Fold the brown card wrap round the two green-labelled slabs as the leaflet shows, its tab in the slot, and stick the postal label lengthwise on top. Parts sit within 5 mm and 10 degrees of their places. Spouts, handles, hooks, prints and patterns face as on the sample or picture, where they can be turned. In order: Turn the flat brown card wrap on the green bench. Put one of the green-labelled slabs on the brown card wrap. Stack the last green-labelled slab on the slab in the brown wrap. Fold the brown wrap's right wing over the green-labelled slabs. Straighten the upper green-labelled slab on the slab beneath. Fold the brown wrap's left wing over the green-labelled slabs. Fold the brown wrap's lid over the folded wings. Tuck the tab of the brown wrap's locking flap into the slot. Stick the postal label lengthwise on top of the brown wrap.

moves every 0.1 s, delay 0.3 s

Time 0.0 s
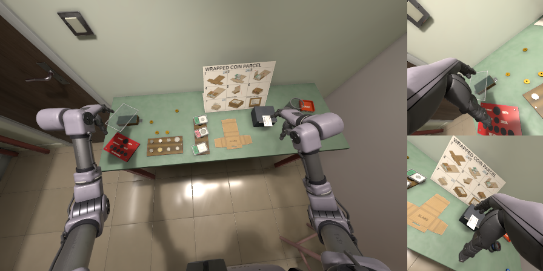C566 R585645327500600500490500599096t515488623i526605624m505606625r484606622l460602603e602636233 L381644332500600500510500401096t515512623i526395624m505394625r484394622l460398603e402632238

hold
R500498500 L500498500
R500493500e500493500 L500493500e500493500
R500486500e500486500 L500486500e500485500
R500480500e500480500 L500480500e500480500
R500476500e501478502 L500476500e499478501
R500474500e502477502 L500474500e499477502
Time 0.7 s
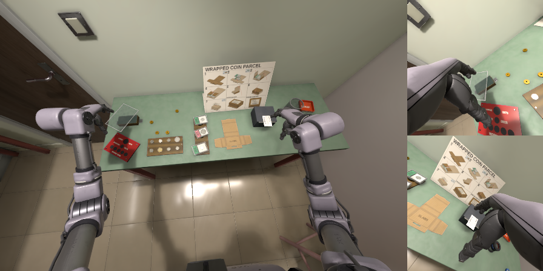C566 R586642325500600500490500600096t515488623i526605624m505606625r484606622l460602603e604634231 L383642331500600500510500400096t515512623i526395624m505394625r484394622l460398603e404629237

R500476501e501478501 L500477500e499478501
R500479500e500479500 L500479500e500479500
R500480500e500479500 L500480500e500479500
R500480500e500480499 L500480500e500479500
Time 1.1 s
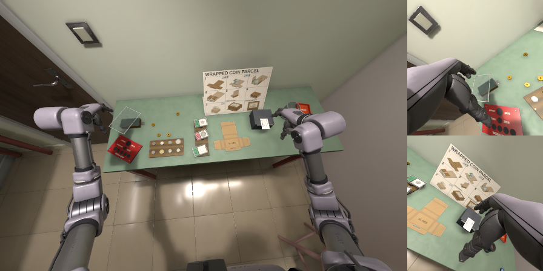C566 R591645327500600500491500600096t515488623i526605624m505606625r484606622l460602603e609638233 L388645334500600500509500400096t515512623i526395624m505394625r484394622l460398603e408633240

R500480500e500480499 L500480500e500479500
R500479500e500479500 L500479500e500479500
R500480500e500480500 L500479500e500479500
R500480500e500479500 L500479500e500479500
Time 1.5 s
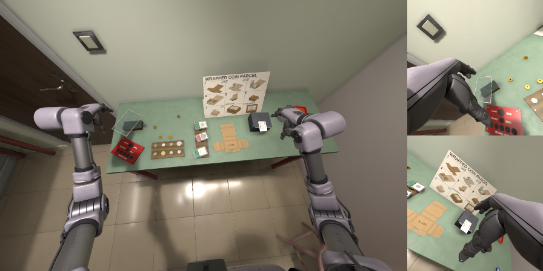C566 R588643325500600500491500600096t515488623i526605624m505606625r484606622l460602603e605636232 L384643333500600500509500400096t515512623i526395624m505394625r484394622l460398603e404631239

R500479500e500479500 L500479500e500478500
R500482500e499480499 L500482500e501480499
R500487500e498483497 L500487500e501482498
R500495500
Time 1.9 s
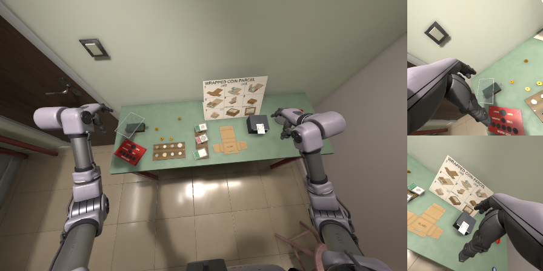C566 R590640326500600500490500600096t515488623i526605624m505606625r484606622l460602603e607632233 L386640333500600500509500400096t515512623i526395624m505394625r484394622l460398603e407628239

hold
hold
hold
R500499500
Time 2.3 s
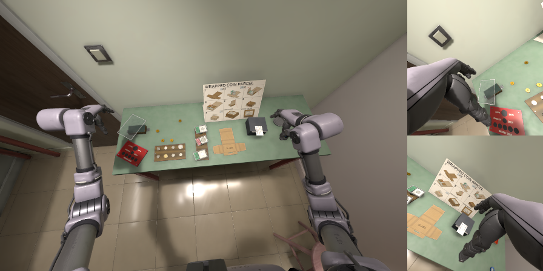C566 R587649327500600500491500600096t515488623i526605624m505606625r484606622l460602603e603640233 L383649334500600500509500400096t515512623i526395624m505394625r484394622l460398603e404636240

hold
Rt514509502i501506498m500502500
Rt545536498i502518491m500514497r499507498l500502499
Rt559565481i503527484m500523494r498516493l499504497
Rt539585461i503529477m500534485r497530483l497511492
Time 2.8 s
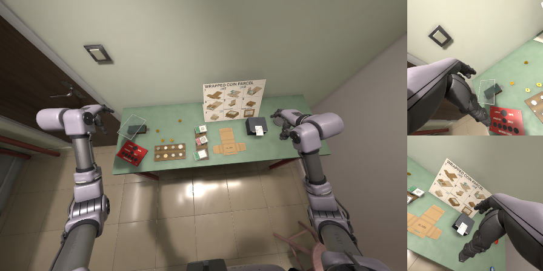C567 R587642329500600500490500600096t519490624i526607624m505607625r484606622l460602603e604633236 L383642336500600500510500400096t515512623i526395624m505394625r484394622l460398603e405629242

Rt500580454i502518484m500528484l496518484
Rt479551470i501510490m500521484r498519485l497514487
Rt481522488m500510491r499509491
Rt491504500i500501499m500497502
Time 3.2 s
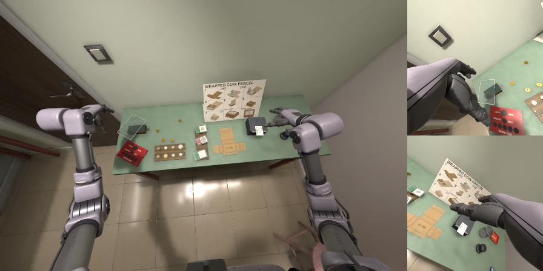C567 R587642329500600500490500600045t578580587i529636605m505643612r481635607l458613595e604633236 L383642336500600500510500400096t515512623i526395624m505394625r484394622l460398603e405629242

Rt494494509i499491508m500459522r502480514l501496503
Rt489487515i498480515m500407509r507425518l508461515
Rt481482515i498482513m500400461r509399481l515426496
Rt480484510i498483508m500437442r506425444l514429461
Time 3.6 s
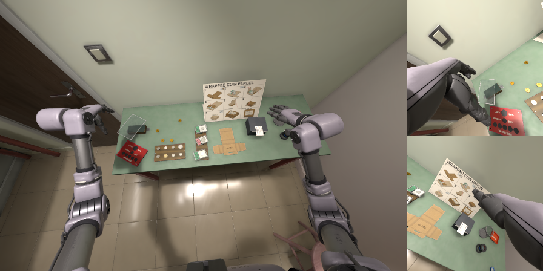C567 R587642329500600500490500600022t558600579i529635606m505638614r481638603l457616592e604633236 L383642336500600500510500400096t515512623i526395624m505394625r484394622l460398603e405629242

Rt486491504i499492503r502471448l507463451
Rt494494502m500499487r500497477l501493470
Rt497497502m500500494r500500494
Rt498499501m500501495r500501495l500501496 B501500499
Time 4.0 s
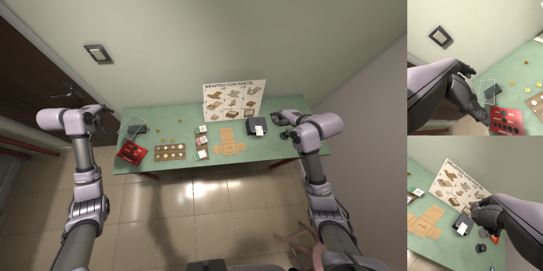C567 R587642329500600500490500600000t536581594i527611621m505539571r489537567l474535566e604633236 L383642336500600500510500400096t515512623i526395624m505394625r484394622l460398603e405629242

Rt499499500l500501497 B506499491
B517496474
Rt500500499 B528493456
B536491445
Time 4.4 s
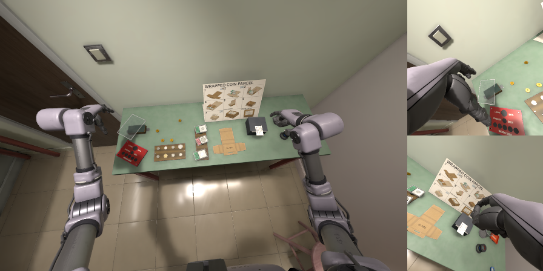C567 R588642329500600500491500600000t533578595i526610621m505540564r489538559l473536555e605633235 L384642337500600500509500400096t515512623i526395624m505394625r484394622l460398603e405629243

B538491442
B534492447
B524495462
B512498481
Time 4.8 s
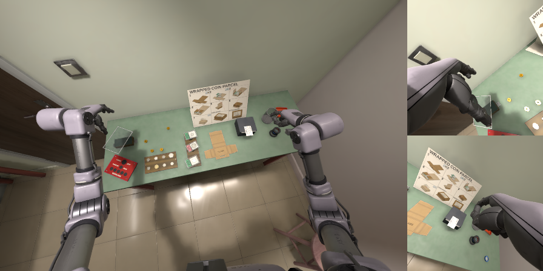C566 R595648324500600500494500600000t533578594i526610621m505540564r489538558l473536555e608640230 L391648339500600500505500400096t515512623i526395624m505394625r484394622l460398603e409635244

hold
B500500500
B501499498
B503499495
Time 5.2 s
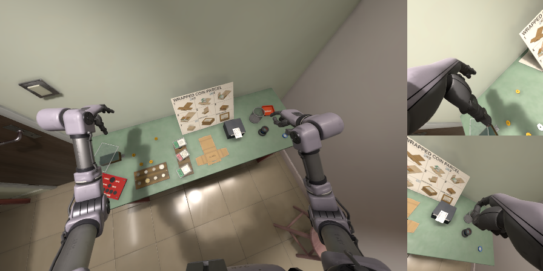C565 R586642324500600500490500600000t533578594i526610621m505540564r489538558l473536555e603634230 L382642330500600500509500400096t515512623i526395624m505394625r484394622l460398603e403629236

B505499493
B506499491
B506499490
B507499489
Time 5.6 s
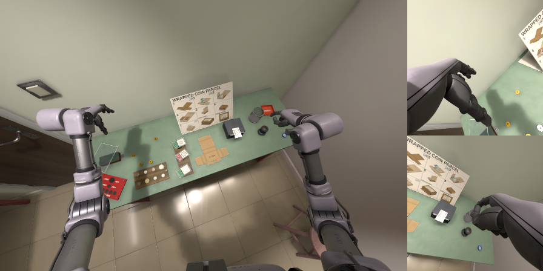C566 R587642324500600500491500600000t533578594i526610621m505540564r489538558l473536555e603634230 L383642332500600500509500400096t515512623i526395624m505394625r484394622l460398603e403629237

B508498488
B509498487
B509498486
B510498485
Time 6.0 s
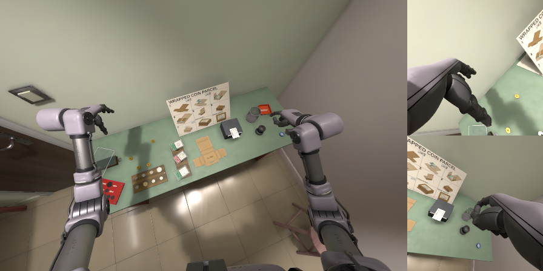C566 R588642326500600500492500600000t533578594i526610621m505540564r489538558l473536555e604633232 L384641336500600500508500400096t515512623i526395624m505394625r484394622l460398603e404629242

B510498485
B510498484
B510498484
B511498483
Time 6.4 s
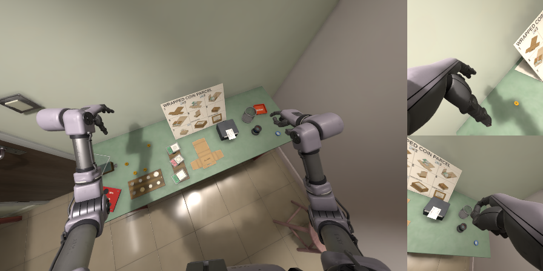C566 R593648329500600500492500600000t533578594i526610621m505540564r489538558l473536555e609640235 L390648339500600500508500400096t515512623i526395624m505394625r484394622l460398603e409636245

B511498484
B511498484
B510498484
B510498485
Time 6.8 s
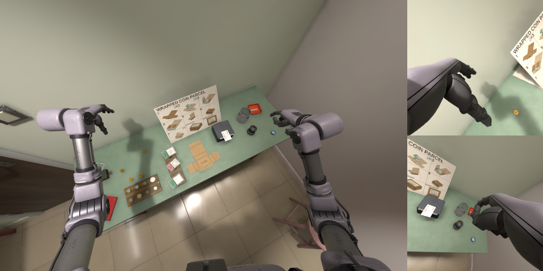C566 R590646328500600500492500600000t533578594i526610621m505540564r489538558l473536555e606638233 L386646337500600500508500400096t515512623i526395624m505394625r484394622l460398603e407633242

B510498485
B509498486
B508498487
B508498487
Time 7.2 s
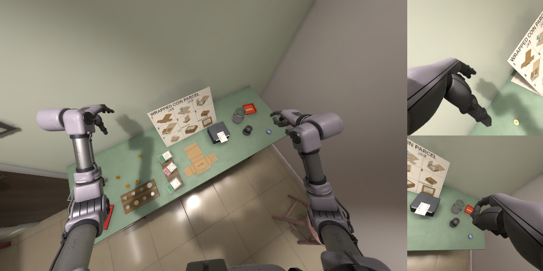C566 R589644326500600500492500600000t533578594i526610621m505540564r489538558l473536555e604636232 L385644337500600500508500400096t515512623i526395624m505394625r484394622l460398603e404631242

B507498489
B507499490
B506499492
B505499493
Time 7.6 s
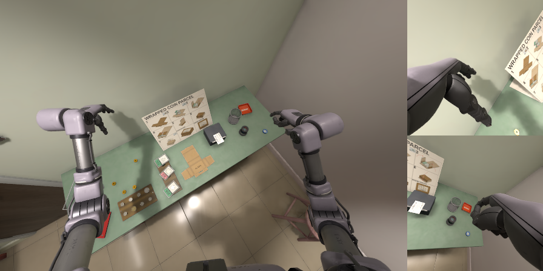C566 R591643325500600500492500600000t533578594i526610621m505540564r489538558l473536555e607635230 L387643334500600500508500400096t515512623i526395624m505394625r484394622l460398603e407631240

B504499494
B502500495
hold
B501500499
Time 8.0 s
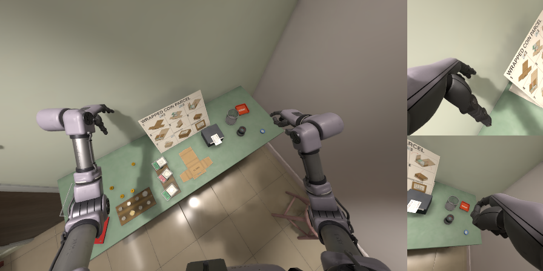C567 R589645325500600500490500600000t533578594i526610621m505540564r489538558l473536555e606636231 L385645331500600500510500400096t515512623i526395624m505394625r484394622l460398603e406632237

hold
B502499498
B502499496
B503499495
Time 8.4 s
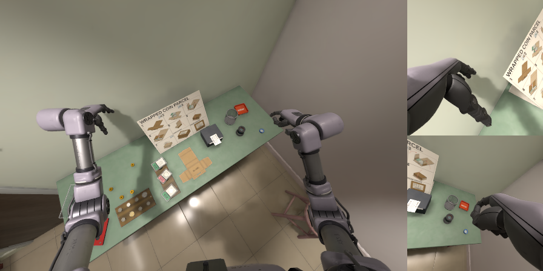C567 R588645325500600500490500599000t533578594i526610621m505540564r489538558l473536555e606636231 L384645330500600500510500401096t515512623i526395624m505394625r484394622l460398603e406632236

B504500494
B505500493
B505499492
B505499492
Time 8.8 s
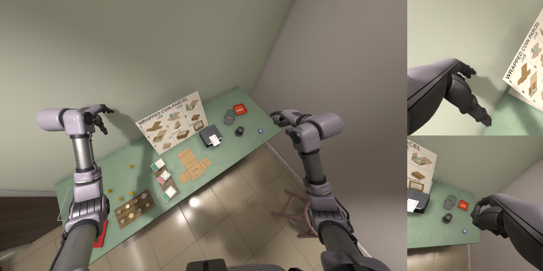C565 R588642329500600500490500600000t533578594i526610621m505540564r489538558l473536555e605634235 L384642335500600500510500400096t515512623i526395624m505394625r484394622l460398603e405629241

B505499493
B504499494
B504499494
B503499495
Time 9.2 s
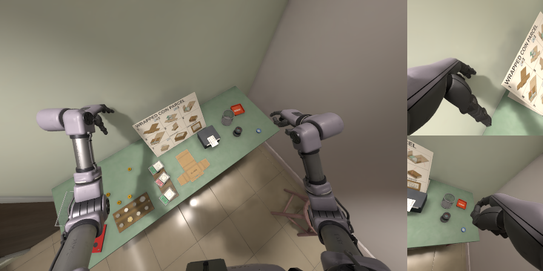C566 R594644327500600500491500600000t533578594i526610621m505540564r489538558l473536555e610636233 L390644335500600500509500400096t515512623i526395624m505394625r484394622l460398603e410631241

B502500496
hold
hold
hold
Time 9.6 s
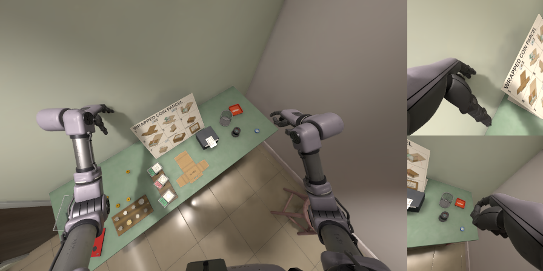C566 R585644330500600500491500600000t533578594i526610621m505540564r489538558l473536555e602635236 L381644338500600500509500400096t515512623i526395624m505394625r484394622l460398603e402631244

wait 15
Ll500499499
R498503498500499500500 L503501498500501500500
R495510495500496500500 L509504494499504500500
R491520489499493500500 L517509487498508500500l500498499
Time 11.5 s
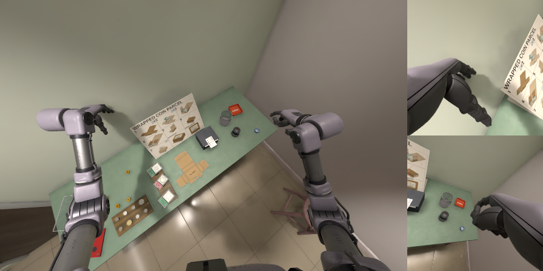C566 R585644330500600500491500600000t533578594i526610621m505540564r489538558l473536555e601635236 L381644338500600500509500400096t515512623i526395624m505394625r484394622l460398603e402631243

R486530482499489500500 L527513481497513500500
R482537476499486500500 L535518476497516501500
R481541471499484501500 L540522473497517500500
R480541469499484501500 L542525474497517500500
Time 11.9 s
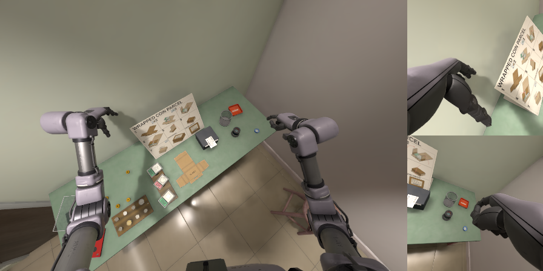C566 R581651325500600499481501598000t533578594i526610621m505540564r489538558l473536555e600638230 L388647333499600498498498400096t515512623i526395624m505394625r484394622l460399604e403634239

R480540467500485501500 L541528475498516500500
R480537466501486502500 L540530478498515499500
R481536463501486502500 L539533480499514499500
R482534460502487502500 L539536482499514499500
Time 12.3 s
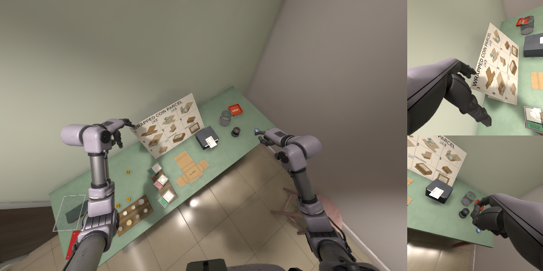C566 R573669312500600498459501591000t533578594i526610621m505540564r489538558l473536555e597641214 L405657321497600495473494404096t515512623i526395624m505394625r484394622l460398603e411642229

R482532458502488503500 L538539484500513499500
R483531456502488503500 L537540486500512499500
R484528454503489503500 L536541488500511499500
R484525452504491502500 L535542490501511499500
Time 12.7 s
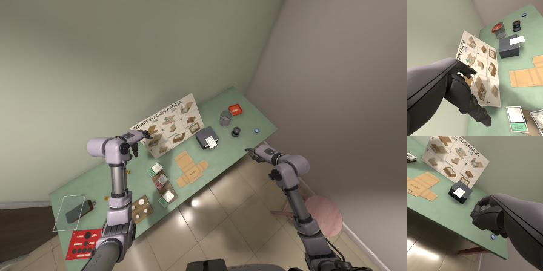C566 R564684296497600501442498582000t533578594i526610621m505540564r489538558l473536555e593641197 L422673313497600494454494412096t515512623i526395624m505394625r484394622l460398603e425649221

R486522451504492502500 L534542492501510499500
R487520450505492502500 L533543493501510499500
R489517448505493501500 L534544494501510498500
R490514448505495500500 L532544494502509499500
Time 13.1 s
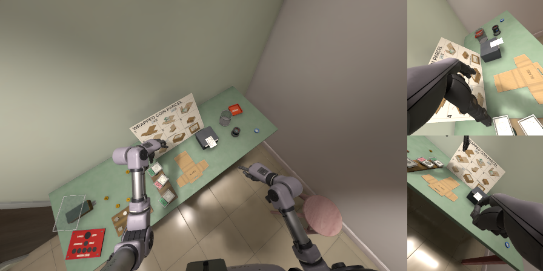C566 R557695276494600506431492572000t533578594i526610621m505540564r489538558l473536555e588637178 L437691309498600495440495420096t515512623i526395624m505394625r484394622l460398603e440651216

R492511450505496499500 L532544495502509499500
R496508456504497499500 L534544495502509499500
R497505468503498499500 L534544496502508498500
R499502481502499499500 L531541496502507498500
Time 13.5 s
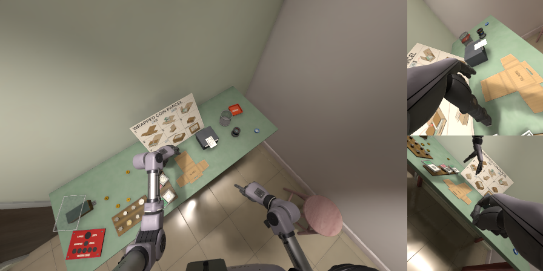C566 R553701254493599513425487565000t533578594i526610621m505540564r489538558l473536555e583626159 L451710306499600497429497429096t515512623i526395624m505394625r484394622l460398603e451651215

R499501492 L526534497502506499500
L519525498502505500500
L511514499
L504506499501501499500
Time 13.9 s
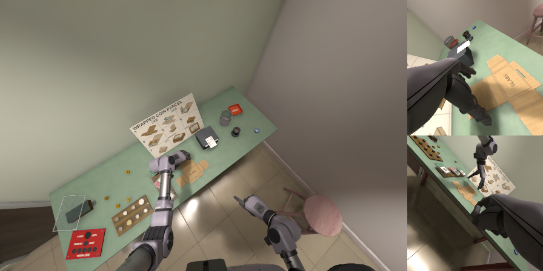C566 R552702244495599516424485564000t533578594i526610621m505540564r489538558l473536555e581620152 L464727305501600500422501438096t515512623i526395624m505394625r484394622l460398603e456650219

hold
L500500500500500500500
hold
hold
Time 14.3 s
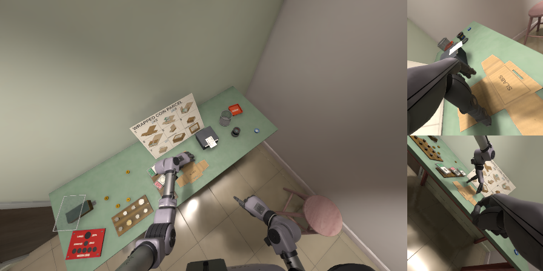C566 R552702244495599516424485564000t533578594i526610621m505540564r489538558l473536555e581620152 L467731304502600501420502440096t515512623i526395624m505394625r484394622l460398603e457650220

L499500499
L497500497 B501499498
L494500495500499500500 B503498495
L492500493500498500500 B506497491
L489500490500498500500 B507496489
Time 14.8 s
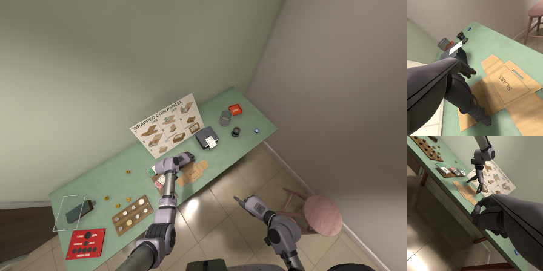C566 R552702244494599516424485564000t533578594i526610621m505540564r489538558l473536555e581620152 L467731304501600501420502440096t515512623i526395624m505394625r484394622l460398603e457650219

L487500488500497500500 B509496487
L485501485500497500500 B510495485
L483500484500497500500 B511494482
L482500482500496500500 B512493480
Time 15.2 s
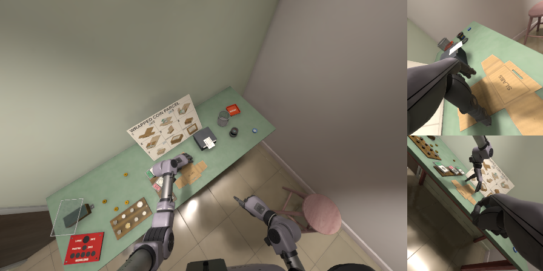C566 R555703241495599516424485564000t533578594i526610621m505540564r489538558l473536555e584621149 L466732297501600501422502438096t515512623i526395624m505394625r484394622l460398603e458652211

L481500479500495500500 B513493479
L480500479500496500500 B514493479
L480500478500496500500 B514492478
L481500478500496500500 B514492478
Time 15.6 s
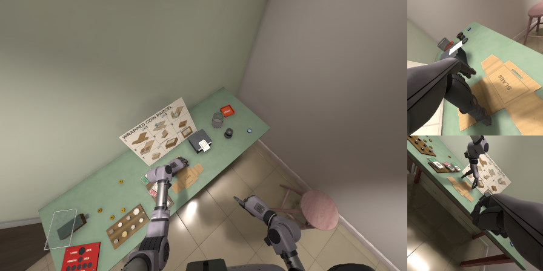C566 R558702240495599516425485564000t533578594i526610621m505540564r489538558l473536555e585620148 L462731290501600501425502434096t515512623i526395624m505394625r484394622l460398603e456652203

L481501477500495500500 B514492478
L481501477500495500500 B513493478
L483500479500496500500 B513493479
L485500479500497500500 B512494481
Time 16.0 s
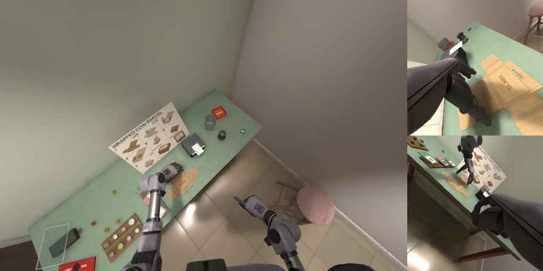C565 R555703243495599516425485564000t533578594i526610621m505540564r489538558l473536555e583621151 L451732284501600502429502429096t515512623i526395624m505394625r484394622l460398603e447653196

L487500482500497500500 B511494483
L488500483500497500500 B510495485
L490500485499497500500 B508495487
L491500489 B507496489
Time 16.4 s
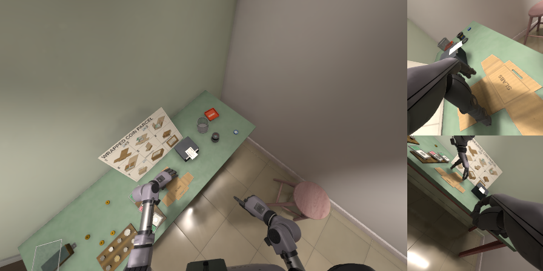C566 R556704240495599516425485564000t533578594i526610621m505540564r489538558l473536555e584622147 L444733271501600502434502425096t515512623i526395624m505394625r484394622l460398603e442652182

L494500491500499500500 B505497492
L496500495 B503499495
L498501497500499500500
hold
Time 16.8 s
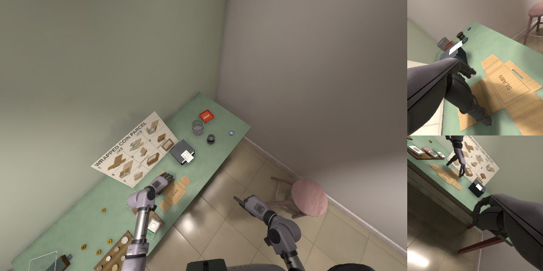C566 R557706245494599516424485563000t533578594i526610621m505540564r489538558l473536555e586624153 L440735269501600501437501422096t515512623i526395624m505394625r484394622l460398603e440652180

hold
hold
hold
L501506501
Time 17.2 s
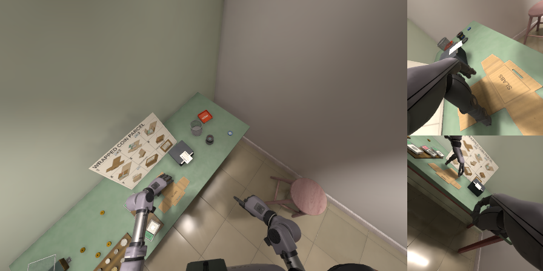C566 R556706244494599516423485563000t533578594i526610621m505540564r489538558l473536555e586624153 L439735267501600501439502421096t515512623i526395624m505394625r484394622l460398603e439652178

L502512502
L503517502
L503518502
L502515501
L501511500
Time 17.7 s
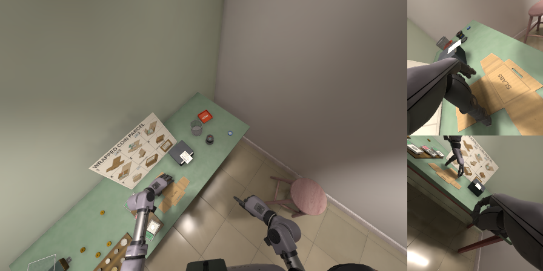C566 R556706245494599516424485563000t533578594i526610621m505540564r489538558l473536555e586624153 L439738267501600501439502421096t515512623i526395624m505394625r484394622l460398603e440653181

L500506500
hold
L499503500
hold
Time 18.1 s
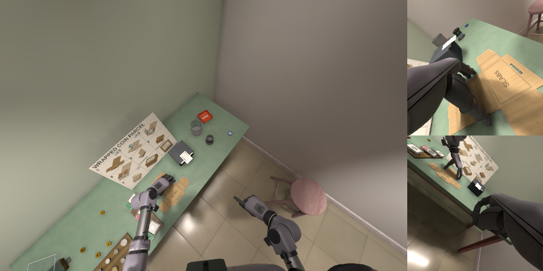C566 R556706244494599516424485563000t533578594i526610621m505540564r489538558l473536555e586623153 L440744268501600502439502421096t515512623i526395624m505394625r484394622l460398603e441653183

hold
Lt500496501i500503501m500503500r500504500l501502501
Li500502501m500502501
Lt500490503i500504501m500504501l500502501
Lt500483504i499508502m500507501
L500503499499501500500t500487503i500505501
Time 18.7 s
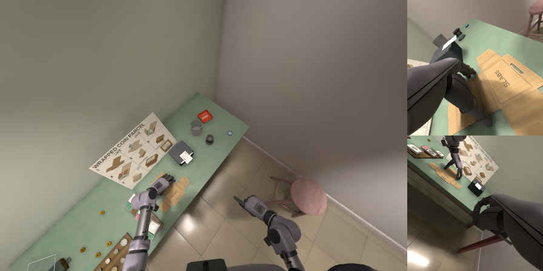C566 R556706244494599516424485563000t533578594i526610621m505540564r489538558l473536555e586624153 L440744268501600502439503421096t515513623i526396625m505394624r484396622l461400604e441653184

Lt500491502i500501500r501506500l501503501
L502503498500504500500m500504501
L504503497500509500500
L507503496499514500500m500501500
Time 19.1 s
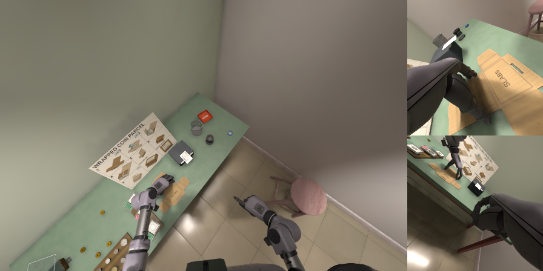C566 R556706245494599516424485563000t533578594i526610621m505540564r489538558l473536555e586624153 L440744268502600502438502422096t515510624i525401626m505397625r484398622l461402606e440653184

L509503495499517500500t499492502r500501500
L511504494499519500500t499494502
L511503494499520500500t500494502i500499500
L512503494499521500500t501494502
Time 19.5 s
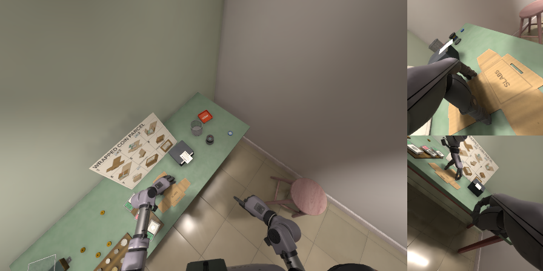C566 R556706245494599516424485563000t533578594i526610621m505540564r489538558l473536555e586624153 L442744267502600502427503431095t515510624i525401626m505399625r485404622l463409608e440654186

L512503495499520500500t501489503i500501500
L513503496499520500500t501490503
L514503497499520500500t501493502i500501500m500499501
L514503497499521500500t500495502
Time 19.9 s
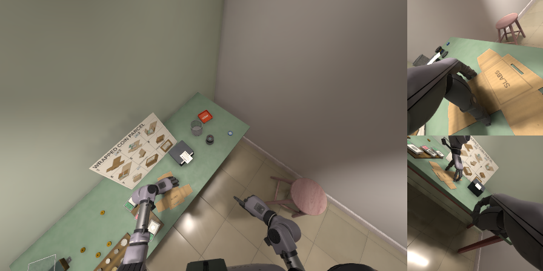C566 R556706245494599516424485563000t533578594i526610621m505540564r489538558l473536555e586624153 L446744266502600502411502454096t515511623i525399626m505399625r485404622l463409608e440655191

L513503498499520500500t500495501
L513503499499520500500t500496501i500501500
L513503500499520500500t500497501
L513503500499520500500
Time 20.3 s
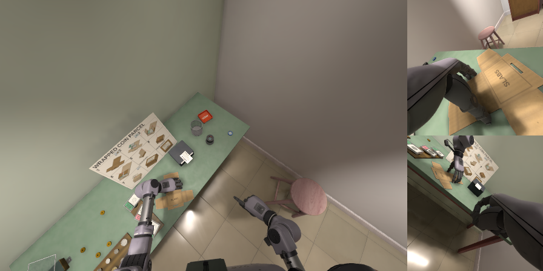C566 R556706245494599516424485563000t533578594i526610621m505540564r489538558l473536555e586624153 L451744265502600501402502481096t516510624i525399626m505399625r485404622l463409608e444656197

L513503501499520501500
L512503502499520501500t499494501m500500501
L512503502499520501500
L511503501499520501500t498495501m500498500
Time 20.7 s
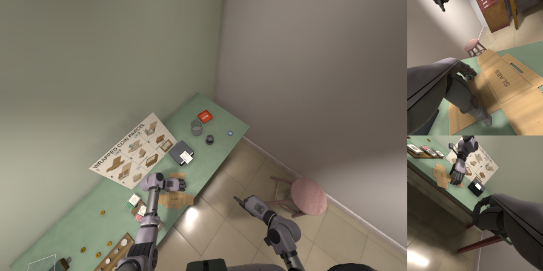C566 R556706245494599516424485563000t533578594i526610621m505540564r489538558l473536555e586624153 L455744266503600501400503509096t516511623i525399626m505400625r485404622l463408608e449656206

L512503501500520501500t499496501
L510503501500517501500t499497501
L507503501499512501500
L504503500499507500500t499497501i500500501
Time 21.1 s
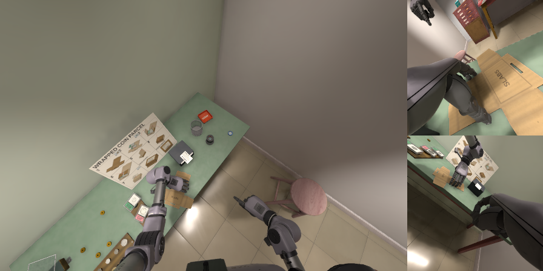C566 R556706245494599516424485563000t533578594i526610621m505540564r489538558l473536555e586624153 L460744267502600500407502537095t515510623i525399625m505400625r485404622l463408608e454655215

hold
hold
L501503498500500501500
Lt498495501i500501500
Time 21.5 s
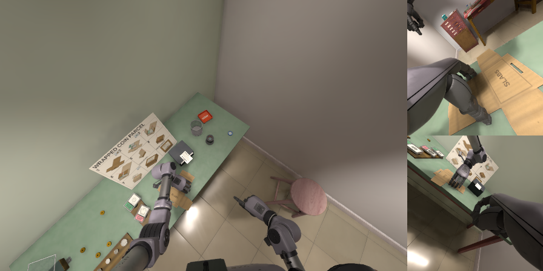C566 R556706245494599516424485563000t533578594i526610621m505540564r489538558l473536555e586624153 L462744268502600499414503551096t516511624i525399626m505400625r485404622l463408608e456654219

Lt498492502i500502501m500500501
L501500500500500500500
Li500503501m500501501r500501500l500498499
Lm500502500
